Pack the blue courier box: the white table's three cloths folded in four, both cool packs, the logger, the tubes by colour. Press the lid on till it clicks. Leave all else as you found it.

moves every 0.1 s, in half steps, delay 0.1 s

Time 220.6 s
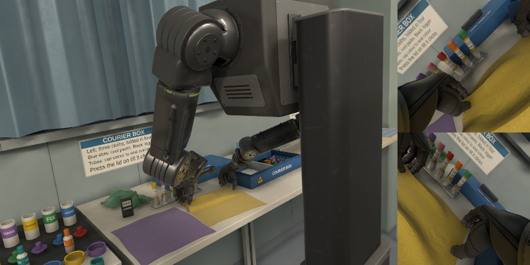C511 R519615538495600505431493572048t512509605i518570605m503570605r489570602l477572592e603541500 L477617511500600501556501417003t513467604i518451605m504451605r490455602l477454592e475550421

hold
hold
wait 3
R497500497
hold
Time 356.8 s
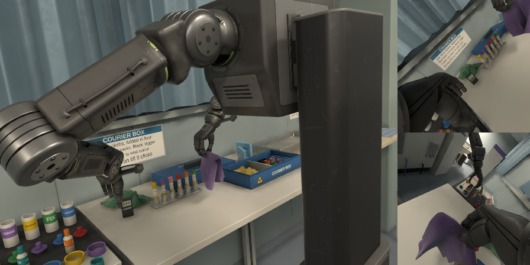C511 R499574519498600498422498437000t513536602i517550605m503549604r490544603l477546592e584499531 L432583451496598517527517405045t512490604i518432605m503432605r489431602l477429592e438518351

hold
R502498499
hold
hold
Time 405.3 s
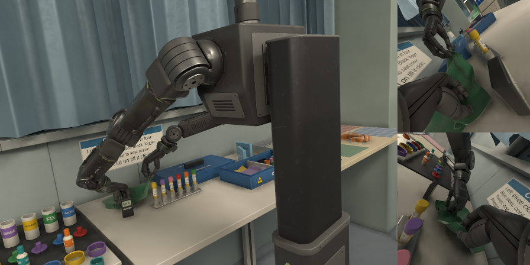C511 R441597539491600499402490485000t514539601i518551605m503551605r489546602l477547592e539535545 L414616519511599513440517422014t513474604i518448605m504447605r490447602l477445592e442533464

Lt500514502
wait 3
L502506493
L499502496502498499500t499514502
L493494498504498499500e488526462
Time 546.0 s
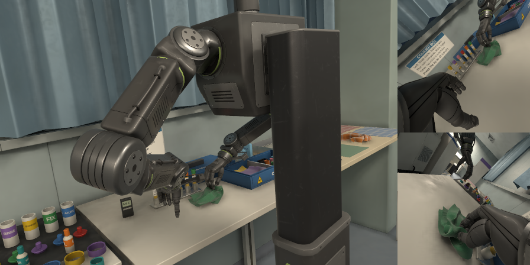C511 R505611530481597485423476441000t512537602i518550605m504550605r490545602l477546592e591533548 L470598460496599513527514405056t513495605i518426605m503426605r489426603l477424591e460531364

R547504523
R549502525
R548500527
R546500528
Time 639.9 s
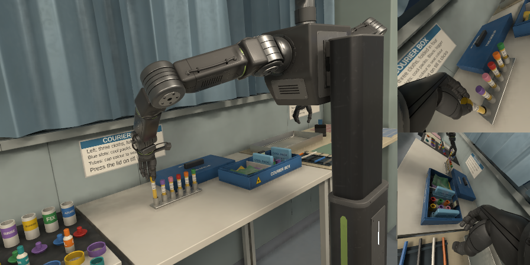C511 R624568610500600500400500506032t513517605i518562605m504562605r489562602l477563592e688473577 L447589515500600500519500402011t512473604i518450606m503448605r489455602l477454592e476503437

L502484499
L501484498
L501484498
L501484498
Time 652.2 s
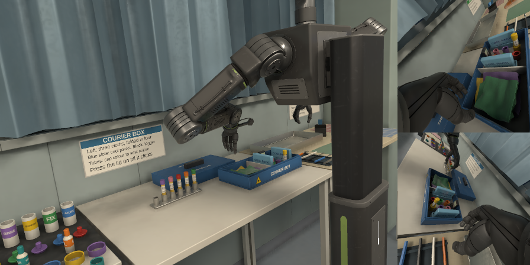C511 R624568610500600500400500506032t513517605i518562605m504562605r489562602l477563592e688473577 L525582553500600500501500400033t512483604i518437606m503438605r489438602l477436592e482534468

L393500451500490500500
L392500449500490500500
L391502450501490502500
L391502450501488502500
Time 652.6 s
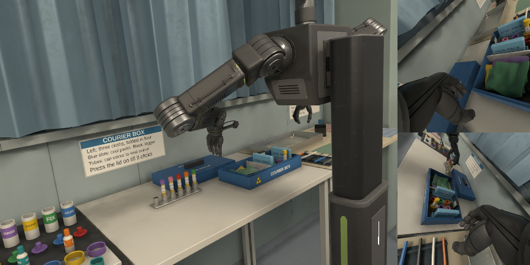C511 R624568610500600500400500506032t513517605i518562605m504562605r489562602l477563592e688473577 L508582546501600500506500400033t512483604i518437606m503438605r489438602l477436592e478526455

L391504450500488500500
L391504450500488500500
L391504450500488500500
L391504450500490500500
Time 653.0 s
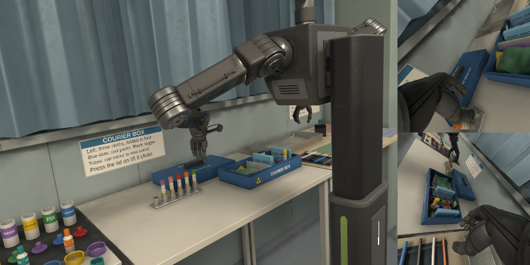C511 R624568610500600500400500506032t513517605i518562605m504562605r489562602l477563592e688473577 L491583538500600500512500401033t512483604i518437606m503438605r489438602l477436592e477518445

L393506451500490500500
L395508451501492502500
L397508452501492502500
L400510453501494502500
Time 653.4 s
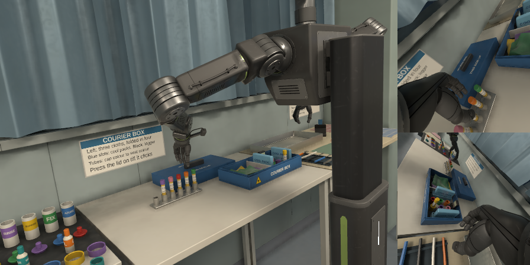C511 R624568610500600500400500506032t513517605i518562605m504562605r489562602l477563592e688473577 L475584531500600500517500401033t512483604i518437606m503438605r489438602l477436592e477512439

L400512453
L402518455500496500500
L414532459
L431550467e497508511
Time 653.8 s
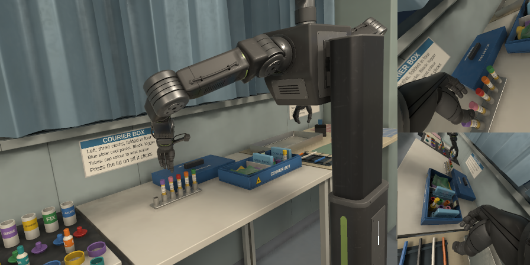C511 R624568610500600500400500506032t513517605i518562605m504562605r489562602l477563592e688473577 L460587524501600500519500402033t512483604i518437606m503438605r489438602l477436592e477509436

L453556477e496516520
L475554487e496520522
L489538493e498514515
hold
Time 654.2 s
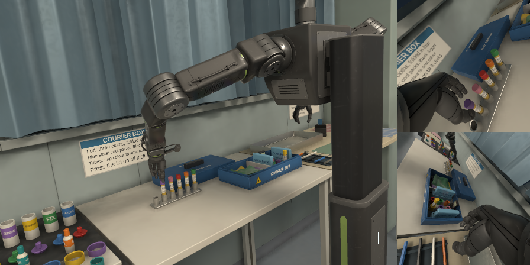C511 R624568610500600500400500506032t513517605i518562605m504562605r489562602l477563592e688473577 L454596521501600500519500402033t512483604i518437606m503438605r489438602l477436592e477512439

hold
hold
hold
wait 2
L502500499
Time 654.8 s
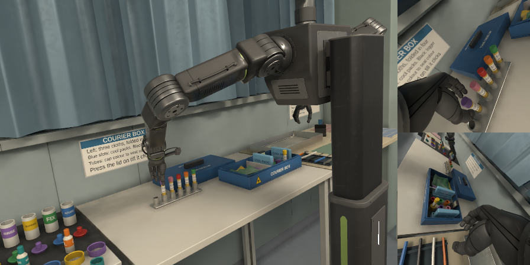C511 R624568610500600500400500506032t513517605i518562605m504562605r489562602l477563592e688473577 L454597521500600500519500402033t512483604i518437606m503438605r489438602l477436592e477512440

L502500501
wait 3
Lt500498500i500502500m500502500r500502500l500501500
Lt500495500i500506500m500505500r500505500l500504500
Lm500505500
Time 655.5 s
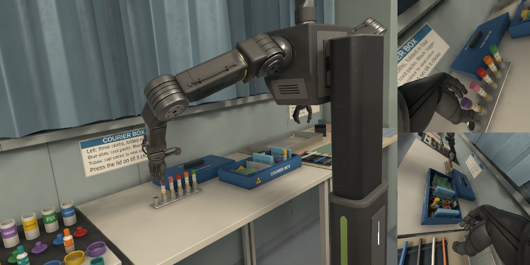C511 R624568610500600500400500506032t513517605i518562605m504562605r489562602l477563592e688473577 L454597521500600500519500402031t512483604i518438606m503439605r489439602l477437592e477512440

Lt500496500i500506500m500506500r500505500l500505500
Lt500496500i500506500m500506500r500505500l500505500
Lt500496500i500506500m500506500r500505500l500505500
Lt500496500i500506500m500506500r500505500l500505500
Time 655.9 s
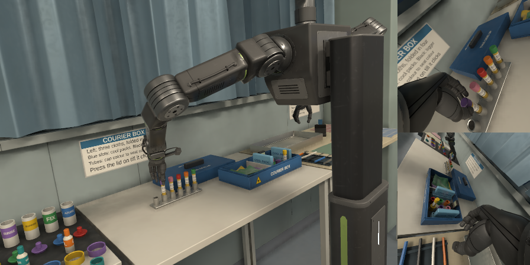C511 R624568610500600500400500506032t513517605i518562605m504562605r489562602l477563592e688473577 L454597521500600500519500402018t513477604i518446606m503446606r489445602l477443592e477512440

Lt500496500i500505500m500505500r500505500l500505500
Lt500496499i500503499m500501499r500507500l500508500
Lt501490497i500504498m500501498
Lt501485495i500506497m500503498
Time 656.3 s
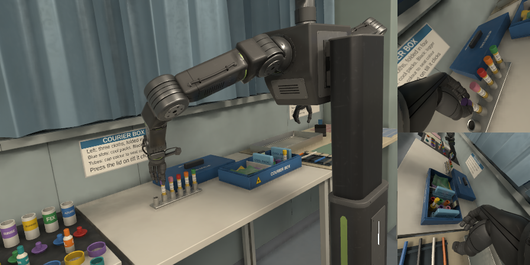C511 R624568610500600500400500506032t513517605i518562605m504562605r489562602l477563592e688473577 L454597521500600500519500402013t513476605i518450606m503449606r489453602l477451592e477512440

Lt501490497i500505498
Lt500492498
Lt500493498
hold
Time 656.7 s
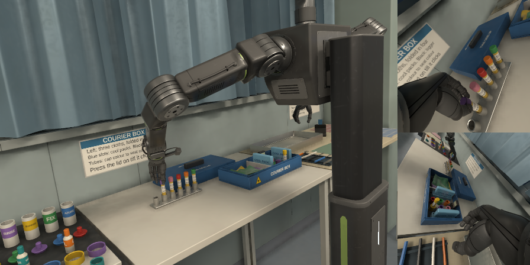C511 R624568610500600500400500506032t513517605i518562605m504562605r489562602l477563592e688473577 L454597521500600500519500402012t513474604i518450605m503448606r489455602l477453592e477512440

hold
L501496498
L501492498
L501488498
L501484498
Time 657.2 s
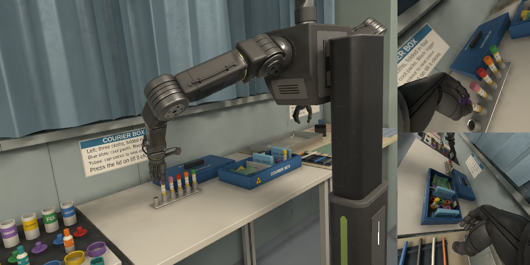C511 R624568610500600500400500506032t513517605i518562605m504562605r489562602l477563592e688473577 L454597521500600500519500402012t513474604i518450605m503449605r489455602l477453592e477512439

L500484500
L500482500
L500482500
L501482498
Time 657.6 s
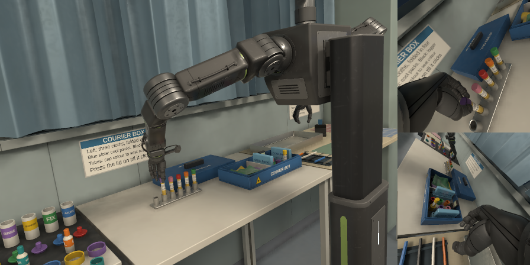C511 R624568610500600500400500506032t513517605i518562605m504562605r489562602l477563592e688473577 L454594521500600500519500402012t513474604i518450605m503449605r489455602l477453592e477511439

L501482498
L501482498
L501482498
L501484498
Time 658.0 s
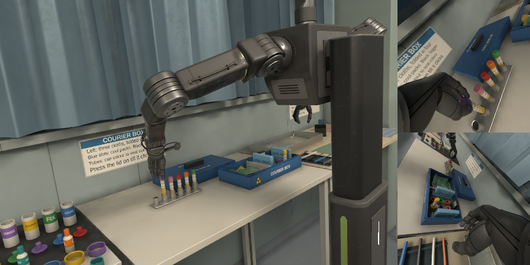C511 R624568610500600500400500506032t513517605i518562605m504562605r489562602l477563592e688473577 L454592521500600500519500402012t513474604i518450605m503449605r489455602l477453592e477510438

L502484499
L502484499
L502482499
L501482498
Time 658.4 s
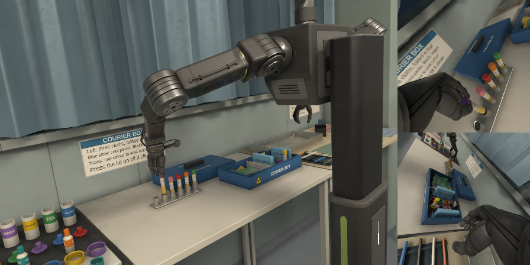C511 R624568610500600500400500506032t513517605i518562605m504562605r489562602l477563592e688473577 L454589521500600500519500402012t513474604i518450605m503449605r489455602l477453592e477509437

L501482498
L499486498
hold
hold
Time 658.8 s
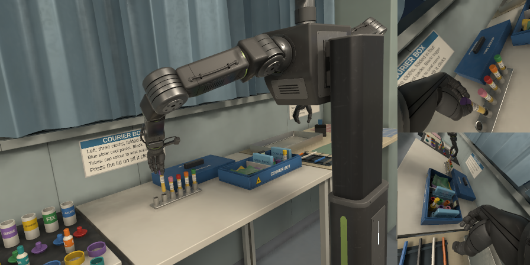C511 R624568610500600500400500506032t513517605i518562605m504562605r489562602l477563592e688473577 L454587521500600500519500402012t513474604i518450605m503449605r489455602l477453592e477508436

L502496499
hold
hold
Lm501505498
L503494495
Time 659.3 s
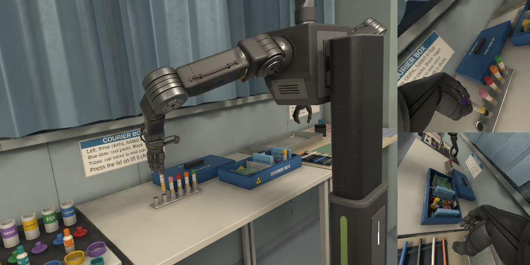C511 R624568610500600500400500506032t513517605i518562605m504562605r489562602l477563592e688473577 L454586521500600500519500402012t513474604i518450605m503449605r489455602l477453592e477508436

L508480491
L514464485
L523446480
L540438481500502500500
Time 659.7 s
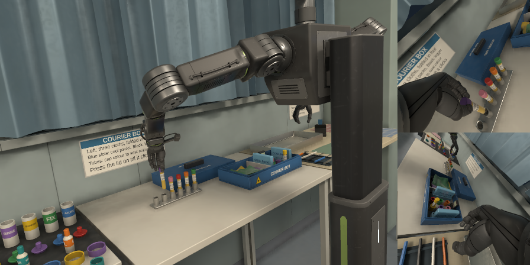C511 R624568610500600500400500506032t513517605i518562605m504562605r489562602l477563592e688473577 L456582520500600500520500402012t513474604i518450605m503449605r489455602l477453592e478505433

L567438492500506500500
L590446508500510500500t501490497i499505498
L606456526500512500500t501489497i499506498
L612468539500514500500t501488496i499507498m501506497
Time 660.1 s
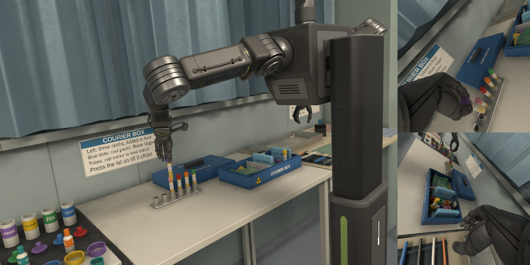C511 R624568610500600500400500506032t513517605i518562605m504562605r489562602l477563592e688473577 L467573520500600500516500401011t513474604i518450605m503449605r489455602l477453592e479501429

L612480543500512500500
L608488544500512500500
L606492547500510500500
L605494549502510499500
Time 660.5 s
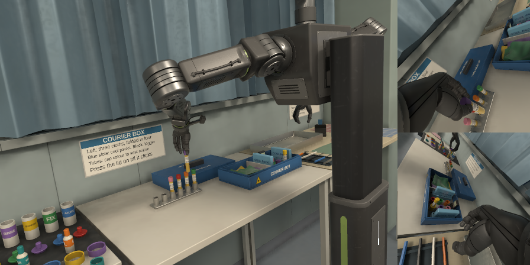C511 R624568610500600500400500506032t513517605i518562605m504562605r489562602l477563592e688473577 L484571527500600499509499400011t513474604i518451605m504449605r489455602l477453592e478505433

L604494552501508498500e483542562
L604496554501508498500
L603496556499508498500
L603498556500508500500
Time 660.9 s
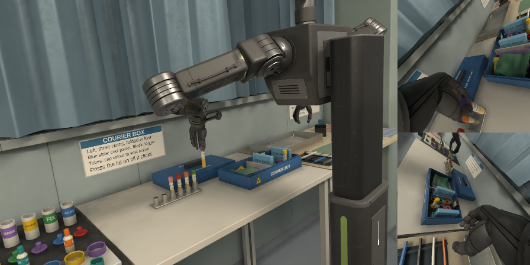C511 R624568610500600500400500506032t513517605i518562605m504562605r489562602l477563592e688473577 L500571536500600500505500400011t513474604i518451605m504449605r489455602l477453592e475512444

L604496558500508500500
L604496558502508499500t501490497i499505498m500505498
L604496560502508499500t500492498i499504498
L605498562502508499500e516554614
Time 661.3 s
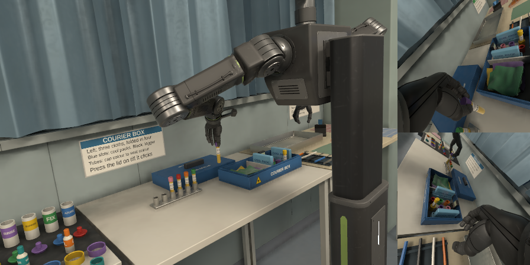C511 R624568610500600500400500506032t513517605i518562605m504562605r489562602l477563592e688473577 L516570546500600500501500400012t513474604i517450605m504449605r489455602l477453592e476522459

L605498562500508500500
L605498562500508500500i500504499m500504498
L602496561500508500500
L602498561502508499500
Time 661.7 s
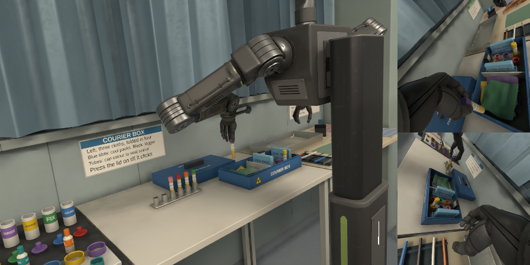C511 R624568610500600500400500506032t513517605i518562605m504562605r489562602l477563592e688473577 L532570556500600499496499400012t513474604i517450605m504449605r489455602l477453592e480530477

L602498559502508499500e545520614
L604498558502510499500e541494621
L602498559500512500500t500490497i500505498m500505498e538464631
L602500561500512500500t500489496i500506498e542456629
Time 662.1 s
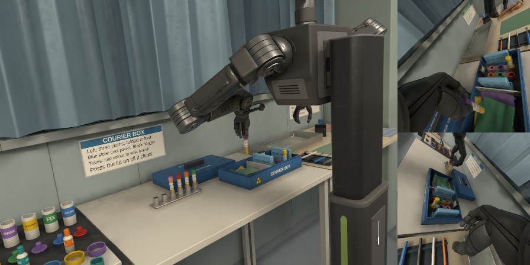C511 R624568610500600500400500506032t513517605i518562605m504562605r489562602l477563592e688473577 L548570566500600500491500400012t513474604i518450605m504449605r489455602l477453592e486531496

L602500561500512500500t501487496m500506498e555468617
L602500559502512499500i499506498e569486602
L602502559502512499500t500488496e575498588
L600502559502512499500
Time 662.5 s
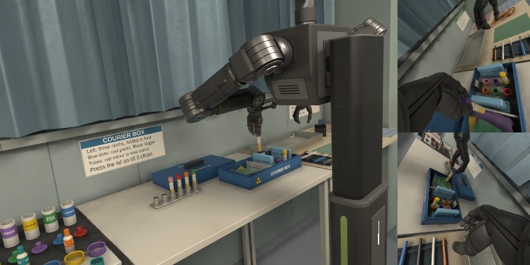C511 R624569610500600500400500506032t513517605i518562605m504562605r489562602l477563592e688473577 L564571576500600499485499401011t513473604i517450605m503449605r489455602l477453592e495527513

L596504561
L591512560502506499500
L588528561e597524550
L577548552e590532535
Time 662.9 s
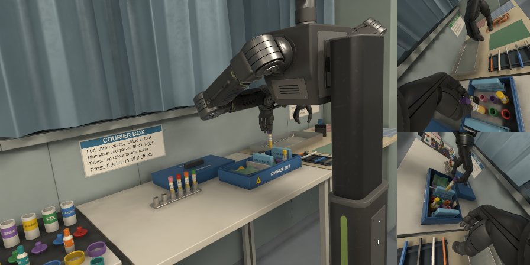C511 R624569610500600500400500506032t513517605i518562605m504562605r489562602l477563592e688473577 L579573586500600499481499402011t513473604i517450605m503449605r489455602l477453592e509529523

L553566536e576550508
L529574520e555556487
L511568507e539556478
L502554499e528546477
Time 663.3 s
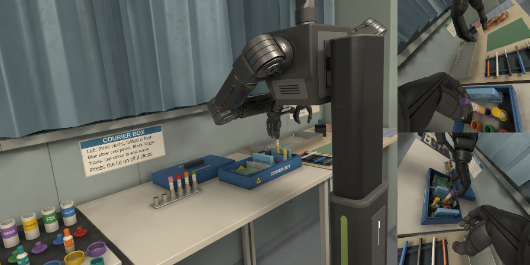C511 R624569610500600500400500506032t513517605i518562605m504562605r489562602l477563592e688473577 L585583591500600499481499402011t513473604i517450605m503449605r489455602l477453592e519536524

L499534496t499491497i500505498
Lt499493498i500504499m501505498
L499506498
hold
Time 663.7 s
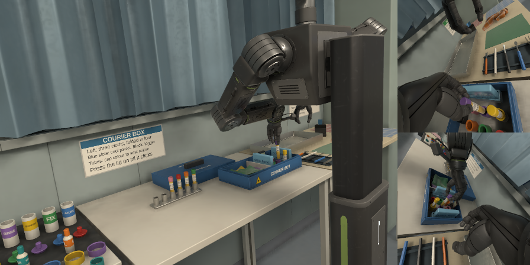C511 R624568610500600500400500506032t513517605i518562605m504562605r489562602l477563592e688473577 L585587591500600500481500402012t513474604i518450605m504449605r489455602l477453592e521540521

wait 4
L499498496
hold
hold
L499498496
hold
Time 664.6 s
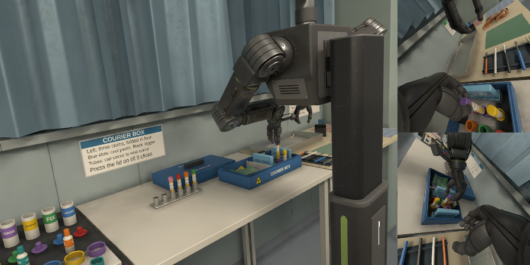C511 R624568610500600500400500506032t513517605i518562605m504562605r489562602l477563592e688473577 L585587591500600500481500402012t512474604i518450605m504449605r489455602l477453592e521540521

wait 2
L499500498502500501500
L499502498
L499506498
L499508498
L499508496502500499500
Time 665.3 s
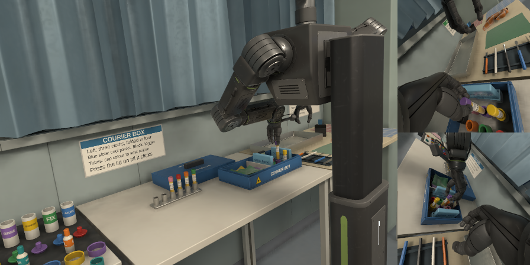C511 R624568610500600500400500506032t513517605i518562605m504562605r489562602l477563592e688473577 L585588591500600501481501402012t512474604i518450605m504449605r489455602l477453592e521540521

L501510496
L499510496
L499510498
L499510498e508510493
